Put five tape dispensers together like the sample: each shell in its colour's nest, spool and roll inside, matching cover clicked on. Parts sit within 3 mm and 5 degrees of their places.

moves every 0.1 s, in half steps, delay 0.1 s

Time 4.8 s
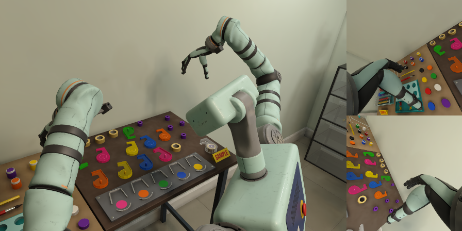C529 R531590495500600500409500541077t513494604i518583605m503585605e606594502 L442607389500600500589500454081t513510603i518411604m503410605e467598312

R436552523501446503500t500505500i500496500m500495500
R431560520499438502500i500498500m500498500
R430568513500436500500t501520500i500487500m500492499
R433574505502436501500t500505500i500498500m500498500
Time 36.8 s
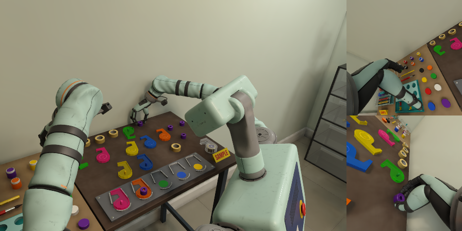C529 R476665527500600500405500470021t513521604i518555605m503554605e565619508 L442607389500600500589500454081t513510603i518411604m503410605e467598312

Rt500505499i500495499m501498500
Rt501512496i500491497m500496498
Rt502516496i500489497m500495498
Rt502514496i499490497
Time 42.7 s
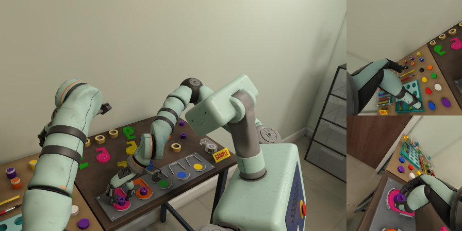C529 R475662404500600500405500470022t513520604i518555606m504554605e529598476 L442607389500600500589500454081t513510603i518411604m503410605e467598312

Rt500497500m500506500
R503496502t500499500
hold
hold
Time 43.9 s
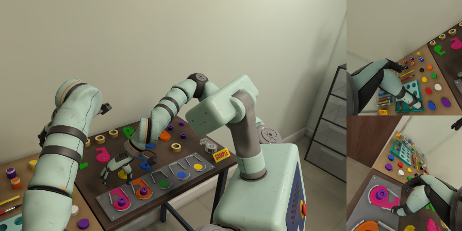C529 R469654417500600500403500478050t513508604i518571606m503571605e535596482 L442607389500600500589500454081t513510603i518411604m503410605e467598312

R466494587500516500500
R463496588502516501500
R463496588502516501500
R465496589502516501500
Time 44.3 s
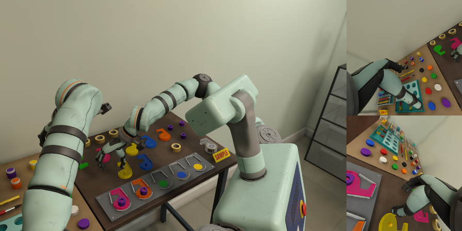C529 R462653434500600500401500488050t513508604i518571606m503571605e539598487 L442607389500600500589500454081t513510603i518411604m503410605e467598312

R466498587502516501500
R466496587500516500500
R463496588500516500500
R463496588501516503500e496512502
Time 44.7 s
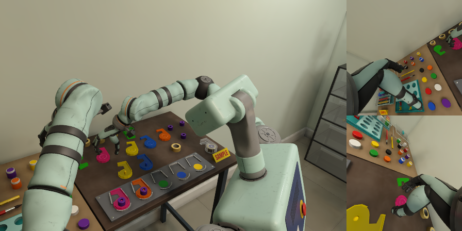C529 R452653456501600500400501501050t513508604i518571606m503571605e541602491 L442607389500600500589500454081t513510603i518411604m503410605e467598312

R466498587501516503500e493514500
R466496587502516501500
R464500586502516501500
R465506585502514501500
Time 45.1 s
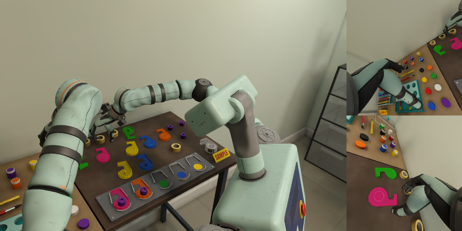C529 R445653474501600500401501512050t513508604i518571606m503571605e541604492 L442607389500600500589500454081t513510603i518411604m503410605e467598312

R470514573502512501500
R477516559502512501500
R484516540
R492516521502504501500
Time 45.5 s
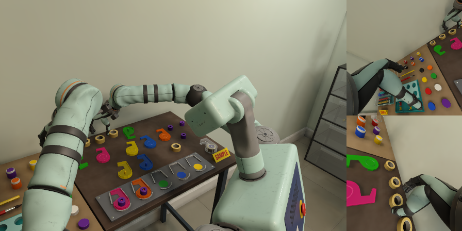C529 R439657489501600500402501521050t513508604i518571606m503571605e536610490 L442607389500600500589500454081t513510603i518411604m503410605e467598312

R499510509
R502506501
R503502499
hold
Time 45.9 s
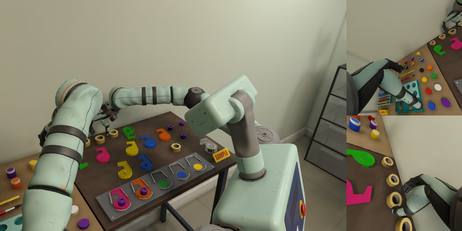C529 R438660491500600500402500522050t513508604i518571606m503571605e535613489 L442607389500600500589500454081t513510603i518411604m503410605e467598312

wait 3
R502496497
hold
R504496498
hold
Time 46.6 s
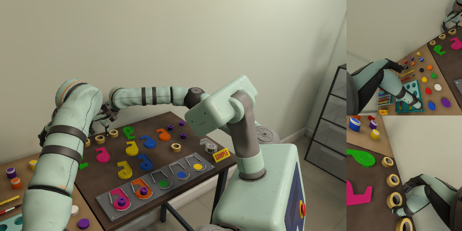C529 R438660491500600500402500522050t513508604i518571606m503571605e535613489 L442607389500600500589500454081t513510603i518411604m503410605e467598312

hold
R503508499
R502518501499502502500t500504500i500498500m500497500
R502520501t500506500i500492500m500492500
R503518499500500500500t500506500i500489500m500489500
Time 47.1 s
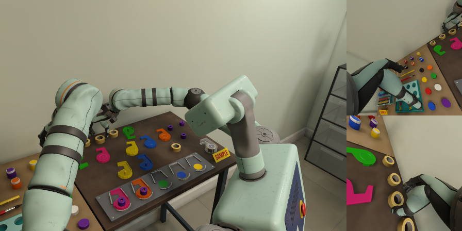C529 R437663491500600500403500523048t513510604i518570606m503569605e535614489 L442607389500600500589500454081t513510603i518411604m503410605e467598312

R504512498t500505500i500495500m500495500
R503504499t500504500i500495500m500496500
Rt500503500m500499500
Rt500508499i500493499m500497500
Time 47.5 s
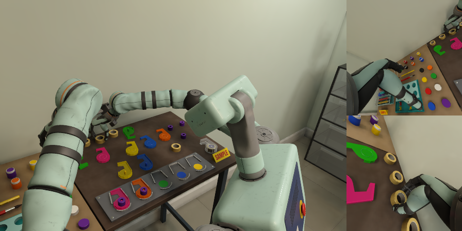C529 R437665491500600500403500522036t513514605i518562606m503562605e535615489 L442607389500600500589500454081t513510603i518411604m503410605e467598312

Rt501515497i499490497m500496498
Rt501514498i499491498m500496499
Rt501510498i500494498m500497499
hold
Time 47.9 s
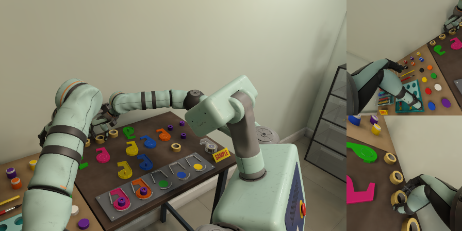C529 R437665491500600500403500522034t513515604i518561605m503561605e534616489 L442607389500600500589500454081t513510603i518411604m503410605e467598312

R506496499
R506488499
R503478499
R503468499
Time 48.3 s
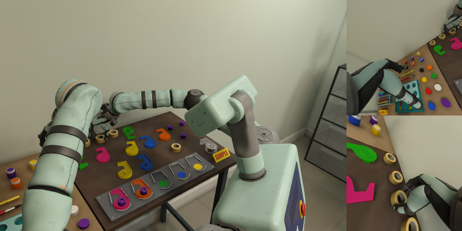C529 R437664491500600500403500522034t513515604i518561605m503561605e535615489 L442607389500600500589500454081t513510603i518411604m503410605e467598312

R505462496
R509460489e500478493
R517462477e506474499
R530470460
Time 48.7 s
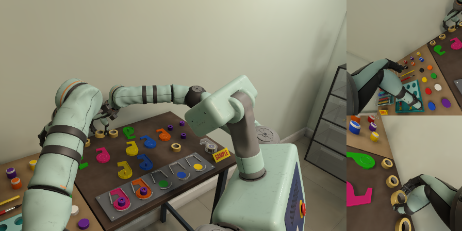C529 R439656489500600500403500523034t513515604i518561605m503561605e536609489 L442607389500600500589500454081t513510603i518411604m503410605e467598312

R546482442t501511498i499493499
R558488428
R562492416t501512498i499492499m500496499
R565494413t501514498i499490498
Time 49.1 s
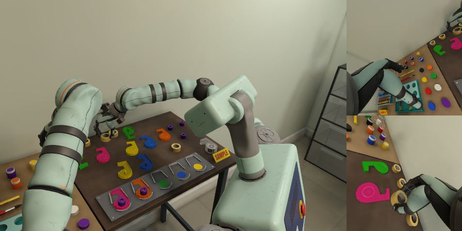C529 R450653474499600500403499523034t513515604i518561605m503561605e544602493 L442607389500600500589500454081t513510603i518411604m503410605e467598312

R565496413t502515498m500495499
R565496413t502517497i500488498m501494499e507474493
R565498413e505470489
R566498411
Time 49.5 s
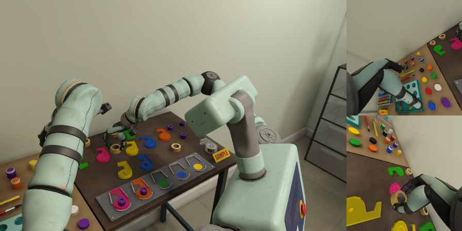C529 R463653455499600500403499523033t513515604i518560606m504561605e547595492 L442607389500600500589500454081t513510603i518411604m503410605e467597312

R564498410
R563498412
R565498413
R565496413
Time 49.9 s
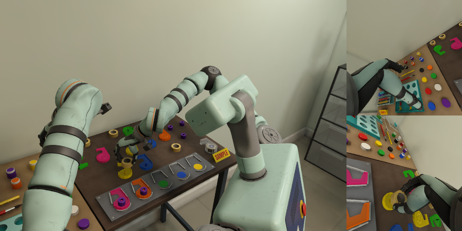C529 R477653436499600500403499523033t513515604i518560606m504561605e545589487 L442607389500600500589500454081t513510603i518411604m503410605e467598312

R562496416
R554500425
R545504441
R531508458
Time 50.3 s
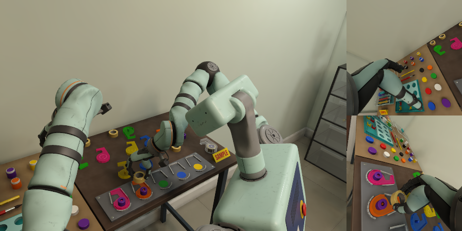C529 R489654420500600500403499523033t513515604i518560606m504561605e541583478 L442607389500600500589500454081t513510603i518411604m503410605e467598312

R519512477t501514497i499490497
R509510489t501511498i499492498m500495499
R505508496
Rt501512498m500496499
